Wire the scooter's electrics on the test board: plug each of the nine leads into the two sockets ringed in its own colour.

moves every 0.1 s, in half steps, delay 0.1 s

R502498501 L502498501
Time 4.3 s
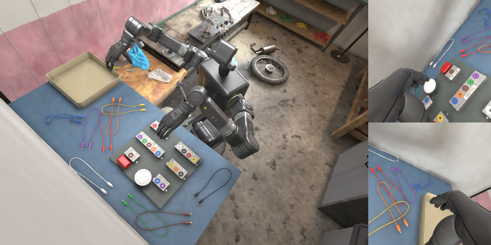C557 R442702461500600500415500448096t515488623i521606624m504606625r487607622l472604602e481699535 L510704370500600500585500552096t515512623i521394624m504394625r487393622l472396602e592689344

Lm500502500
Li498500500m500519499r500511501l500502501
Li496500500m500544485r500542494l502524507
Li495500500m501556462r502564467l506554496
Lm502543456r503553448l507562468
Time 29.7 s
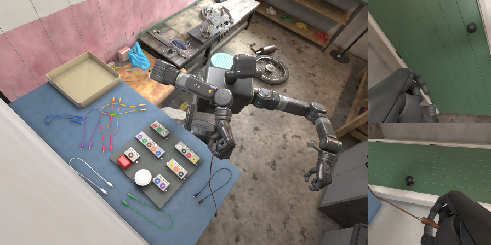C557 R549677325444558441569492428001t518535606i519556608m506545563r490543556l478542551e499663416 L681728313474591467514537592010t517471606i518435608m506457574r490460566l478461560e727720418

R406548535501512502500
R408550534502514499500e432548525
R406550535502516499500e436552524
R406550535500518500500t501507497e443546535
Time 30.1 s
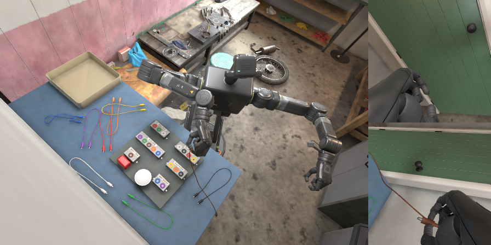C557 R529688332439558446562492422001t518535606i519556608m506545563r490543556l478542551e483671423 L681728313474591467514537592010t517471606i518435608m506457574r490460566l478461560e727720418

R406550536500518500500
R408548536500520500500t500505498i500495497
R408548534500520500500t500504498i500496498
R408550534502520499500t500503499i500497499e462546542
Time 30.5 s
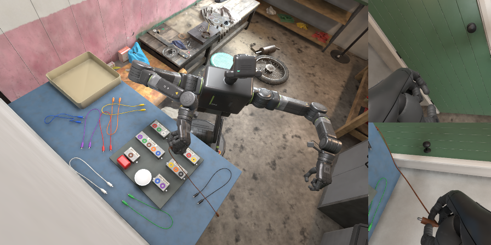C557 R511698338433558454552492415001t518534606i519556608m506545563r490543556l478542551e471681431 L681728313474591467514537592010t517471606i518435608m506457574r490460566l478461560e727720418

R406550535502522499500m500500501r500500501l501499501e466544543
R408548534500524500500m500500502e470544542
R407550532500524500500i501496498r500499502
R407552532500524500500
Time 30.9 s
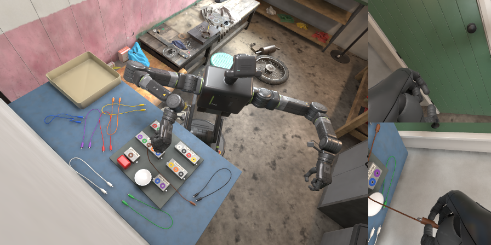C557 R489710346426558467536492407002t518534607i518557608m506544564r490543557l478541552e463691440 L681728313474591467514537592010t517471606i518435608m506457574r490460566l478461560e727720418

R407550532500524500500
R406552535500526500500
R411554531500528500500
R417562529500528500500
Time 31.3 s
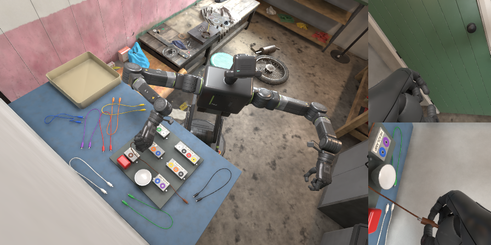C557 R472720352422559479521492403002t518534607i519556608m506545565r490542558l478541552e458704449 L681728313474591467514537592010t517471606i518435608m506457574r490460566l478461560e727720418

R439580519500528500500
R465592510501528502500
R486588502501526502500
R498576499500520500500
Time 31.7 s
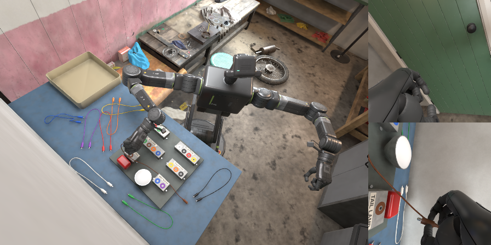C557 R458739357419559497498492400002t518534607i519556608m506545565r490542558l478541552e457711451 L681728313474591467514537592010t517471606i518435608m506457574r490460566l478461560e727720418

R502554499500512500500
R501534502500506500500
R501514502
hold
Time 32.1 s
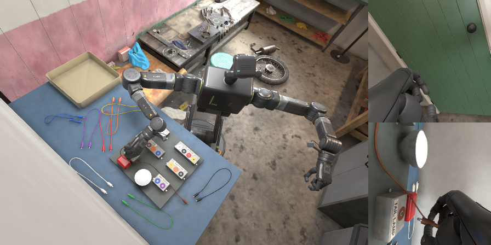C557 R458749357419558504490492401002t518534607i519556608m506545565r490542558l478541552e457711445 L681728313474591467514537592010t517471606i518435608m506457574r490460566l478461560e727720418

R500498500
hold
hold
R501498502500502500500
R503506503
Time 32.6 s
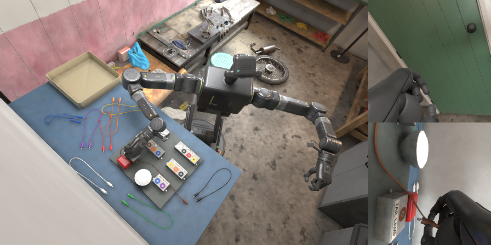C557 R458750357419559504490492401002t518534607i519556608m506545565r490542558l478541552e457711445 L681728313474591467514537592010t517471606i518435608m506457574r490460566l478461560e727720418

R509518502
R511524501
R506522500
R502518501
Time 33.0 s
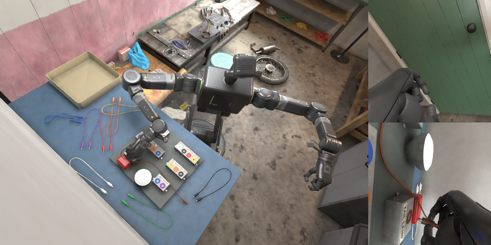C557 R459753357419559505489492401002t518534607i519556608m506545565r490542558l478541552e457711443 L681728313474591467514537592010t517471606i518435608m506457574r490460566l478461560e727720418

R499514502
R499510502
R501506502
R504504501
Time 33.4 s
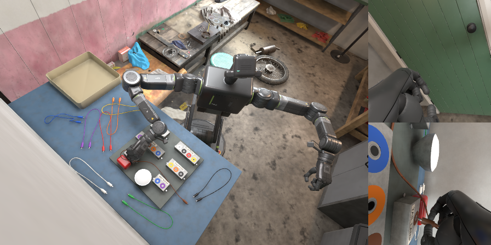C557 R459757357419559505489492401002t518534607i519556608m506545565r490542558l478541552e457712442 L681728313474591467514537592010t517471606i518435608m506457574r490460566l478461560e727720418

R509502502
R511500501
R513500501
R511500501
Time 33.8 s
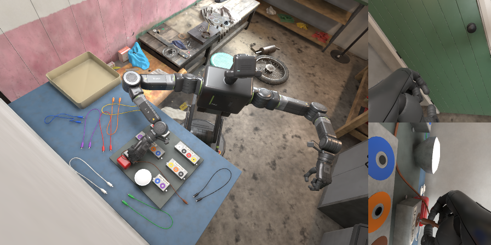C557 R461757357419559505489492401002t518534607i519556608m506545565r490542558l478541552e458712441 L681728313474591467514537592010t517471606i518435608m506457574r490460566l478461560e727720418

R502500501
hold
hold
hold
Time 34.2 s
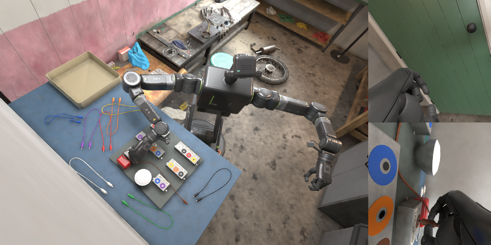C557 R462757357419559505489492401002t518534607i519556608m506545565r490542558l478541552e458712441 L681728313474591467514537592010t517471606i518435608m506457574r490460566l478461560e727720418

R498500501t501508496i501493496m500500501l500500501
R498502501t502513493i502488493
R499506502t502517491i503485490m500500499r500500499l500501500
R499510502t502518490i503483489r500501499l500501499
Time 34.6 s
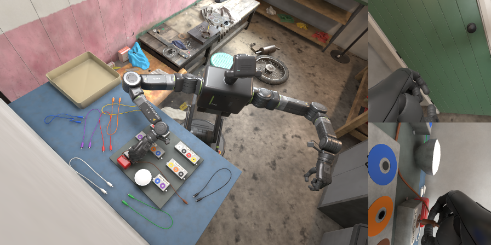C557 R462757357419559505489492401001t518535606i520556608m506544566r490542558l478541553e458712441 L681728313474591467514537592010t517471606i518435608m506457574r490460566l478461560e727720418

R499516502t504520488i503481486m500500498r500501498
R499518502t505522486i505479484l500500499
R499522502t506525484i506477481
R499522502t505527481i507474479m500501499
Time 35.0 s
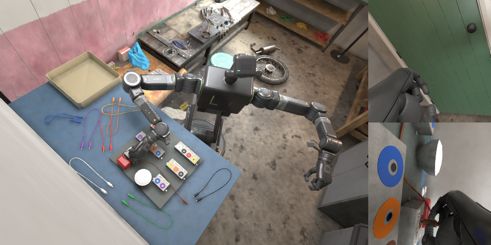C557 R462759357419558504489492401001t517535606i518557608m506544564r490543556l478542552e458713440 L682728313474591467514537592010t517471606i518435608m506457574r490460566l478461560e727720418

R497524503
R497528503t505527481
hold
Ri507473477
